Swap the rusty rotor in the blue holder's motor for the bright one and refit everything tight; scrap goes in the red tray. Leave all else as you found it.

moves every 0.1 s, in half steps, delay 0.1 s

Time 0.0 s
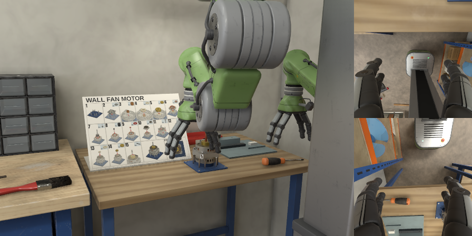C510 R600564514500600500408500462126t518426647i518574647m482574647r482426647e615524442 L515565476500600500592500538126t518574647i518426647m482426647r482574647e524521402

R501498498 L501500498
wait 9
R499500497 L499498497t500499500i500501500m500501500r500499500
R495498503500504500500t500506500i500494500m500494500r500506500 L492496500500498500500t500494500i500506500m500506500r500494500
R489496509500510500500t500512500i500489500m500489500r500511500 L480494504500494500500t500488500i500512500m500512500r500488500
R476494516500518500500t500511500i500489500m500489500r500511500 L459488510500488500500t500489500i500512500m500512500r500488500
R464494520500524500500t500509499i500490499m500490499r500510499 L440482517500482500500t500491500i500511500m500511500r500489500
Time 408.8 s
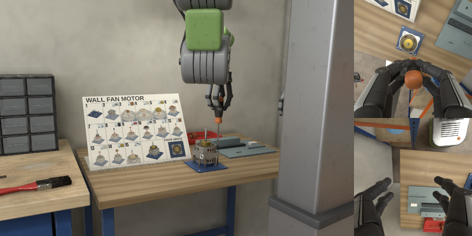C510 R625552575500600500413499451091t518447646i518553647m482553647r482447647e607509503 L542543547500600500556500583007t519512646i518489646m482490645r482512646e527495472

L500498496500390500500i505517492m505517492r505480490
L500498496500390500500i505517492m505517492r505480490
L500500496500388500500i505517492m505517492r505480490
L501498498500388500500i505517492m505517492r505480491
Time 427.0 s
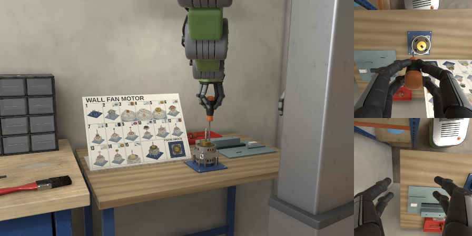C510 R625552575500600500413499451091t518447646i518553647m482553647r482447647e607509503 L536544563500600500402500482007t519512645i518489646m482490645r482512646e526501489

L501504494500614500500i505517492m505517492r505480490
L500504496500614500500i505517492m505517492r505480490
L498504495500614500500i505517492m505517492r505480491
L498504495500616500500i505517492m505517492r505480491
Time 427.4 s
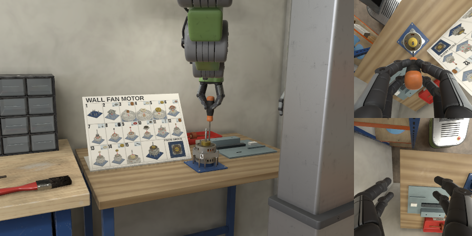C510 R625552575500600500413499451091t518447646i518553647m482553647r482447647e607509503 L536544563500600500420500560007t519512645i518489646m482490645r482512645e526499488

L499504493500616500500i505517492m505517492r505480490
L499504493500614500500i505517492m505517492r505480490
L498504495500614500500i505517492m505517492r505480490
L498504495500614500500i505517492m505517492r505480490
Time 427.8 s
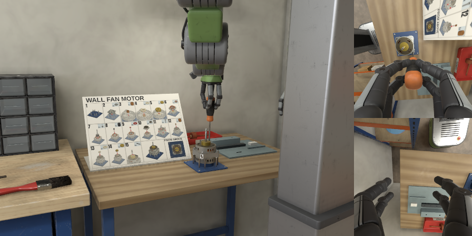C510 R625552575500600500413499451091t518447646i518553647m482553647r482447647e607509503 L536544563500600500491500600007t519512645i518489646m482490645r482512645e526497488

L498504495500614500500i505517492m505517492r505480490
L498504495500614500500i505517492m505517492r505480491
L498504495500616500500i505517492m505517492r505480491
L498504495498616499500t498490495i505517492m505517492r505480491
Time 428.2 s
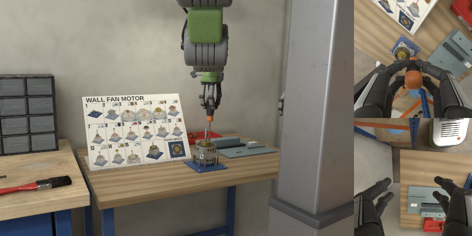C510 R625552575500600500413499451091t518447646i518553647m482553647r482447647e607509503 L536544563500600500567500574007t519512645i518489646m482490645r482512645e526495487

L498504495500614500500i505517492m505517492r505480490
L498504495501614498500i505517492m505517492r505480490
L498504495500614500500i505517492m505517492r505480490
L498502495500606500500i505517492m505517492r505480490
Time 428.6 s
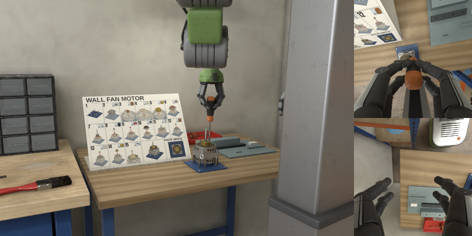C510 R625552575500600500413499451091t518447646i518553647m482553647r482447647e607509503 L536544563500600500600500500007t518512645i518489645m482490645r482512645e525492486

L500494496500568500500i505517492m505517492r505480490
L499486497500520500500i505517492m505517492r505480490
L499484497500460500500i505517492m505517492r505480490
L500490496500412500500i505517492m505517492r505480490
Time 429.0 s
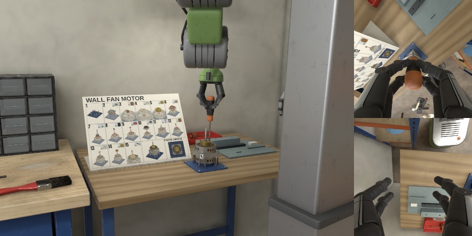C510 R625552575500600500413499451091t518447646i518553647m482553647r482447647e607509503 L536543563500600500594500466007t518512645i518489646m482490645r482512645e525490486

L499496493500392500500i505517492m505517492r505480490
L500498496500388500500i505517492m505517492r505480491
L499498497500388500500i505517492m505517492r505480491
L499498497500388500500i505517492m505517492r505480491
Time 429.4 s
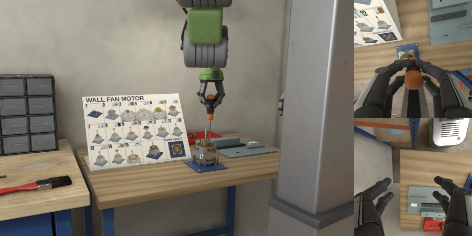C510 R625552575500600500413500451091t518447646i518553647m482553647r482447647e607509503 L536543562500600500590500543007t518512645i518489645m482490645r482512646e525493487

L500498496500388500500i505517492m505517492r505480490
L500498496500388500500i505517492m505517492r505480490
L500498496500388500500i505517492m505517492r505480490
L499498497500390500500i505517492m505517492r505480490
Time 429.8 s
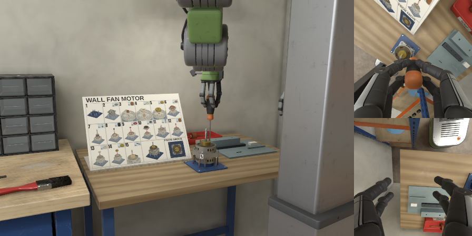C510 R625552575500600500413499451091t518447646i518553647m482553647r482447647e607509503 L536543563500600500529500596007t518512645i518489645m482490645r482512646e526496487

L499498497500390500500i505517492m505517492r505480490
L499498497499388502500i505517492m505517492r505480490
L500498496500388500500i505517492m505517492r505480490
L500498496500388500500i505517492m505517492r505480490
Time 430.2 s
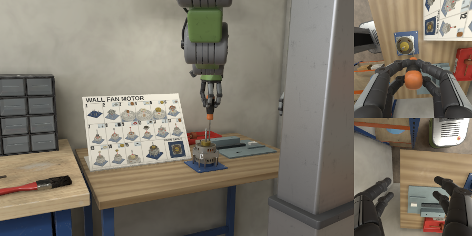C510 R625552575500600500413500451091t518447646i518553647m482553647r482447647e607509503 L536543563500600500450500586007t518512645i518489645m482490645r482512646e526499488

L499498497500388500500i505517492m505517492r505480490
L499496497500388500500i505517492m505517492r505480490
L498496495500388500500i505517492m505517492r505480490
L497496496500388500500i505517492m505517492r505480490
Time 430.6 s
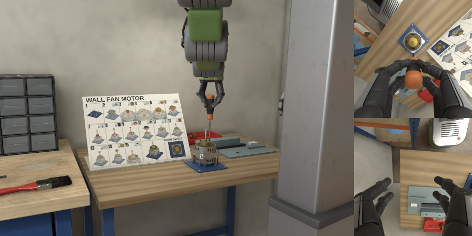C510 R625552575500600500413499451091t518447646i518553647m482553647r482447647e607509503 L536543563500600500402500521007t518512645i518489645m482490645r482512646e526500489

L497498496500388500500i505517492m505517492r505480490
L497498496500388500500i505517492m505517492r505480490
L499498497500388500500i505517492m505517492r505480490
L500498496500390500500i505517492m505517492r505480490
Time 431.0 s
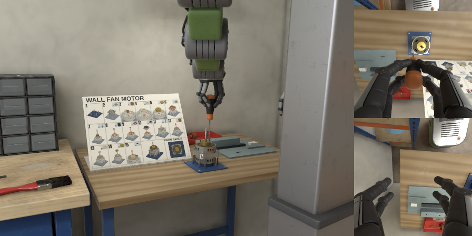C510 R625552575500600500413499451091t518447646i518553647m482553647r482447647e607509503 L536543563500600500419500442007t518512645i518489645m482490645r482512646e526501489

L498500495500402500500i505517492m505517492r505480490
L498502495500420500500i505517492m505517492r505480490
L498508495500454500500i505517492m505517492r505480490
L500512496500490500500i505517492m505517492r505480490
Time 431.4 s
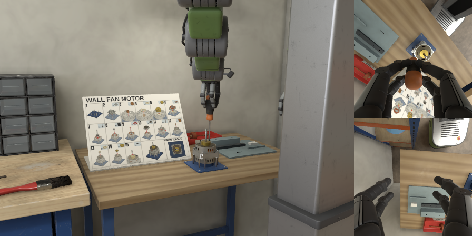C510 R625552575500600500413499451091t518447646i518553647m482553647r482447647e607509503 L536543563500600500471500404007t518512645i518489645m482490645r482512646e526502489

L500508496500528500500i505517492m505517492r505480490
L500504496500554500500t499490496i505517492m505517492r505480491
L498504495500544500500i505517492m505517492r505480491
Li505517492m505517492r505480491
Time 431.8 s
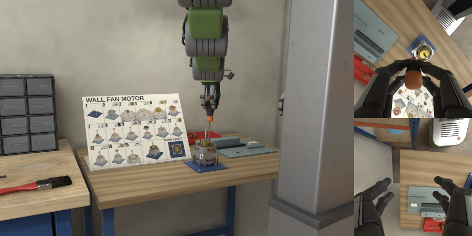C510 R625552575500600500413500451091t518447646i518553647m482553647r482447647e607509503 L536544563500600500451500413007t519512645i518489645m482490645r482512645e526502489

Li505517492m505517492r505480490
Li505517492m505517492r505480490
L498504495500510500500i505517492m505517492r505480490
L498504495500548500500i505517492m505517492r505480490
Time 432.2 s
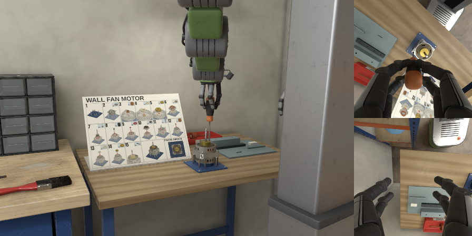C510 R625552575500600500413499451091t518447646i518553647m482553647r482447647e607509503 L536544563500600500448500415007t519512645i518489645m482490645r482512645e526502489

L500504496500588500500i505517492m505517492r505480490
L500504496500608500500i505517492m505517492r505480490
L498504495500614500500i505517492m505517492r505480490e500504500
L498504495500616500500i505517492m505517492r505480490
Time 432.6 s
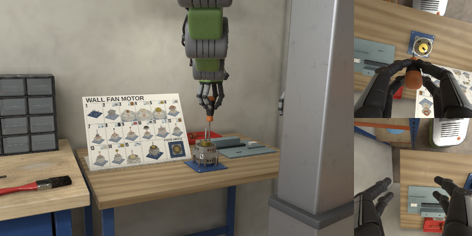C510 R625552575500600500413500451091t518447646i518553647m482553647r482447647e607509503 L536545563500600500408500461007t519512645i518489645m482490645r482512645e526502489

L498504495500614500500i505517492m505517492r505480490
L501504494500614500500i505517492m505517492r505480490
L499504493500614500500i505517492m505517492r505480490
L498504495500616500500i505517492m505517492r505480490
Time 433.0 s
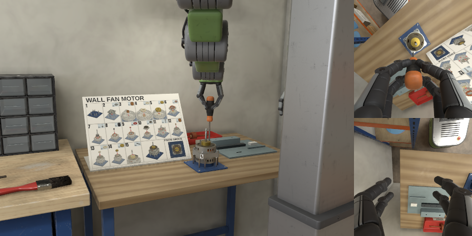C510 R625552575500600500413499451091t518447646i518553647m482553647r482447647e607510503 L536545563500600500409500542007t519512645i518489645m482490645r482512645e526501489

L498504495500616500500i505517492m505517492r505480490
L498504495500614500500i505517492m505517492r505480490
L499504493500614500500i505517492m505517492r505480490
L498504495500614500500i505517492m505517492r505480490
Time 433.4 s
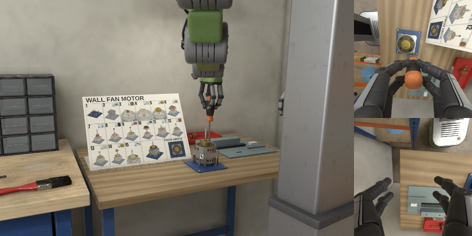C510 R625552575500600500413499451091t518447646i518553647m482553647r482447647e607510503 L536545563500600500470500595007t519512645i518489645m482490645r482512645e526499488

L500504496500614500500i505517492m505517492r505480490
L498504495500614500500i505517492m505517492r505480490
L499504493500616500500i505517492m505517492r505480490
L498504495501616498500i505517492m505517492r505480490
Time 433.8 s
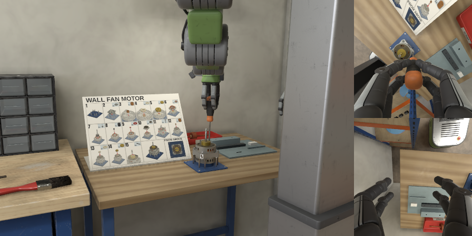C510 R625552575500600500413499451091t518447646i518553647m482553647r482447647e607510503 L536545563500600500550500587007t519512645i518489645m482490645r482512645e526497488

L498504495501614498500i505517492m505517492r505480490
L498504495500614500500i505517492m505517492r505480490
L498504495500614500500i505517492m505517492r505480490
L498504495500614500500i505517492m505517492r505480490
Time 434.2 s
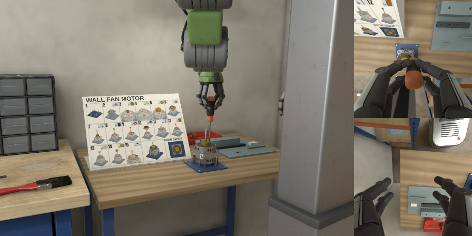C510 R625552575500600500413500451091t518447646i518553647m482553647r482447647e607510503 L536545563500600500598500522007t519512645i518489645m482490645r482512645e525494487

L498502495500608500500i505517492m505517492r505480490
L498494495500570500500i505517492m505517492r505480490
L498486495500520500500i505517492m505517492r505480490
L499484497500458500500i505517492m505517492r505480490
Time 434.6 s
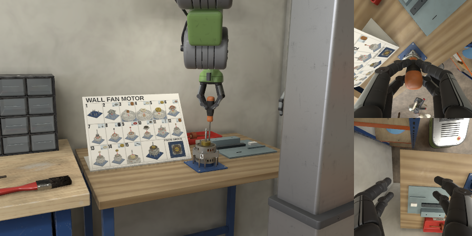C510 R625552575500600500413499451091t518447646i518553647m482553647r482447647e608510503 L536544563500600500593500462007t519512645i518489645m482490645r482512645e525492486

L500492496500412500500i505517492m505517492r505480490
L500496496500392500500i505517492m505517492r505480490
L500498496500388500500i505517492m505517492r505480490
L499498497500388500500i505517492m505517492r505480490
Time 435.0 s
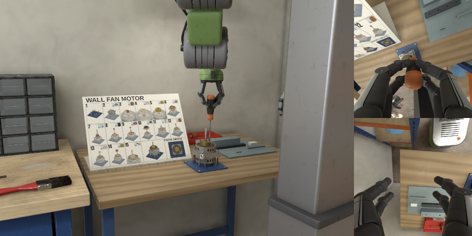C510 R625552575500600500413499451091t518447646i518553647m482553647r482447647e607510503 L536543563500600500597500524007t519512645i518489645m482490645r482512645e525494487

L500498496500388500500i505517492m505517492r505480490
L499496497500388500500i505517492m505517492r505480490
L499498497500390500500i505517492m505517492r505480490
L500498496499388502500i505517492m505517492r505480490
